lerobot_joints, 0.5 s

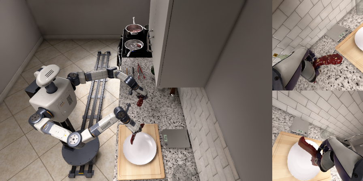R joints 91 10 -71 63 -128 85 -127, 721 -33 231, 1 0 -100, 100 -9 1, 0, tips 17 43 104, 18 58 109, 6 45 63, -10 43 56, -22 41 51. L joints 83 41 -61 84 53 -90 46, 682 266 231, 0 0 -100, -98 -22 0, 0, tips 18 -39 104, 19 -58 106, 6 -45 63, -10 -43 56, -22 -42 51. Torso joints 733. Base. Camera 905 -587 1333, -21 63 -75, 95 32 1
{"right_j1.pos": 91.2, "right_j2.pos": 10.0, "right_j3.pos": -71.3, "right_j4.pos": 62.7, "right_j5.pos": -128.5, "right_j6.pos": 85.2, "right_j7.pos": -126.8, "right_grip.pos": 0, "right_thumb_x.pos": 16.7, "right_thumb_y.pos": 43.2, "right_thumb_z.pos": 103.9, "right_index_x.pos": 18.2, "right_index_y.pos": 57.7, "right_index_z.pos": 109.1, "right_middle_x.pos": 6.2, "right_middle_y.pos": 45.2, "right_middle_z.pos": 62.8, "right_ring_x.pos": -10.1, "right_ring_y.pos": 43.3, "right_ring_z.pos": 55.8, "right_little_x.pos": -21.8, "right_little_y.pos": 41.4, "right_little_z.pos": 50.8, "left_j1.pos": 83.2, "left_j2.pos": 40.7, "left_j3.pos": -60.6, "left_j4.pos": 84.0, "left_j5.pos": 52.9, "left_j6.pos": -89.6, "left_j7.pos": 46.4, "left_grip.pos": 0, "left_thumb_x.pos": 18.4, "left_thumb_y.pos": -39.3, "left_thumb_z.pos": 104.3, "left_index_x.pos": 18.6, "left_index_y.pos": -58.0, "left_index_z.pos": 106.5, "left_middle_x.pos": 5.9, "left_middle_y.pos": -45.4, "left_middle_z.pos": 63.0, "left_ring_x.pos": -10.1, "left_ring_y.pos": -42.6, "left_ring_z.pos": 55.8, "left_little_x.pos": -21.9, "left_little_y.pos": -41.9, "left_little_z.pos": 51.0, "t1.pos": 733.5, "forward.pos": 0.0, "left.pos": 0.0, "turn_left.pos": 0.0}

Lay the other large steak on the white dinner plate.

{"right_j1.pos": 91.4, "right_j2.pos": 9.9, "right_j3.pos": -71.4, "right_j4.pos": 62.8, "right_j5.pos": -128.5, "right_j6.pos": 85.5, "right_j7.pos": -126.6, "right_grip.pos": 0, "right_thumb_x.pos": 19.8, "right_thumb_y.pos": 56.1, "right_thumb_z.pos": 96.5, "right_index_x.pos": 22.2, "right_index_y.pos": 41.0, "right_index_z.pos": 97.8, "right_middle_x.pos": 6.1, "right_middle_y.pos": 45.3, "right_middle_z.pos": 62.8, "right_ring_x.pos": -10.2, "right_ring_y.pos": 43.5, "right_ring_z.pos": 55.6, "right_little_x.pos": -21.4, "right_little_y.pos": 41.5, "right_little_z.pos": 50.7, "left_j1.pos": 83.2, "left_j2.pos": 41.1, "left_j3.pos": -60.4, "left_j4.pos": 84.3, "left_j5.pos": 53.1, "left_j6.pos": -89.6, "left_j7.pos": 46.4, "left_grip.pos": 1, "left_thumb_x.pos": 19.6, "left_thumb_y.pos": -53.0, "left_thumb_z.pos": 96.5, "left_index_x.pos": 21.4, "left_index_y.pos": -45.5, "left_index_z.pos": 99.0, "left_middle_x.pos": 6.0, "left_middle_y.pos": -44.7, "left_middle_z.pos": 62.8, "left_ring_x.pos": -10.3, "left_ring_y.pos": -42.8, "left_ring_z.pos": 55.5, "left_little_x.pos": -21.5, "left_little_y.pos": -41.9, "left_little_z.pos": 51.0, "t1.pos": 733.6, "forward.pos": 17.9, "left.pos": -50.2, "turn_left.pos": -1.2}
